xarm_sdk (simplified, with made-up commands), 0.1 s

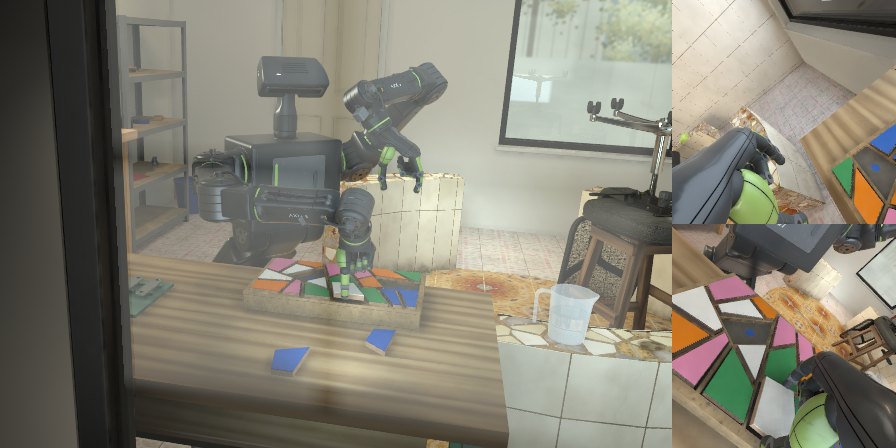R 496 -122 63, 0 0 -100, -76 65 -1, 39, tips 15 10 124, 15 83 126, 7 44 65, -10 42 58, -22 41 53. L 416 80 244, 1 1 -100, -74 -67 -1, 40, tips 15 -9 124, 15 -84 125, 6 -43 74, -10 -40 66, -21 -40 59. Base. Camera 1501 -879 559, -78 56 -28, 57 82 5
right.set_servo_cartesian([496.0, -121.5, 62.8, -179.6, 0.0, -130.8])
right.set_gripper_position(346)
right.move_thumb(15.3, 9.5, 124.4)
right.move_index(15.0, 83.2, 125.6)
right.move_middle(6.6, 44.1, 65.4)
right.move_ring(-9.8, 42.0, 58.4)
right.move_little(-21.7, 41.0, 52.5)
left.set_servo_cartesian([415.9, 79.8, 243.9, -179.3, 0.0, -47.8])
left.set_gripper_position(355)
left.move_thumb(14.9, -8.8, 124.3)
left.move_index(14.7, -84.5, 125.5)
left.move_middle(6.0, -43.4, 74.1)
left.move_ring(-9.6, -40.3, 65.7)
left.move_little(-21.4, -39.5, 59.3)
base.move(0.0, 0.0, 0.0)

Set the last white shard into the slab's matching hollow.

right.set_servo_cartesian([496.0, -121.6, 62.9, -179.7, 0.0, -130.8])
right.set_gripper_position(212)
right.move_thumb(15.2, 13.3, 124.3)
right.move_index(15.1, 80.0, 125.7)
right.move_middle(6.6, 44.1, 68.0)
right.move_ring(-9.8, 41.1, 60.9)
right.move_little(-21.3, 40.1, 55.4)
left.set_servo_cartesian([415.9, 79.7, 244.0, -179.2, 0.0, -47.8])
left.set_gripper_position(360)
left.move_thumb(14.9, -8.3, 124.3)
left.move_index(14.7, -84.7, 125.5)
left.move_middle(6.0, -43.4, 74.2)
left.move_ring(-9.7, -40.9, 64.9)
left.move_little(-21.3, -39.4, 58.9)
base.move(-0.1, 0.0, 0.0)
